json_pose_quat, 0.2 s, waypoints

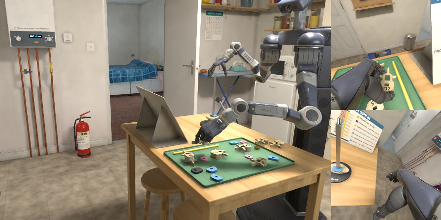R 352 -421 1038, 0 0 -100, 100 0 0, 96, tips 15 -12 123, 21 106 124, 4 106 125, -13 107 122, -28 104 102. L 582 287 819, 23 -41 -88, -87 -49 1, 33, tips 15 -13 124, 14 -78 125, 6 -45 63, -10 -43 56, -22 -42 51. Base. Camera 822 1497 1275, -5 -97 -25, -100 5 1
{"right": {"position": [0.352, -0.421, 1.038], "rotation": [0.001, -0.707, -0.707, 0.001], "gripper": 0.096, "thumb": [0.015, -0.012, 0.123], "index": [0.021, 0.106, 0.124], "middle": [0.004, 0.106, 0.125], "ring": [-0.013, 0.107, 0.122], "little": [-0.028, 0.104, 0.102]}, "left": {"position": [0.582, 0.287, 0.819], "rotation": [0.125, 0.838, -0.488, 0.208], "gripper": 0.033, "thumb": [0.015, -0.013, 0.124], "index": [0.014, -0.078, 0.125], "middle": [0.006, -0.045, 0.063], "ring": [-0.010, -0.043, 0.056], "little": [-0.022, -0.042, 0.051]}, "base": [0.000, 0.000, 0.000]}

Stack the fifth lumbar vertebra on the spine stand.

{"right": {"position": [0.352, -0.422, 1.038], "rotation": [0.001, -0.707, -0.707, 0.000]}, "left": {"position": [0.588, 0.285, 0.798], "rotation": [0.100, 0.887, -0.395, 0.219], "gripper": 0.018, "thumb": [0.016, -0.032, 0.122], "index": [0.017, -0.060, 0.122], "middle": [0.006, -0.044, 0.063], "ring": [-0.010, -0.042, 0.056], "little": [-0.021, -0.041, 0.051]}}
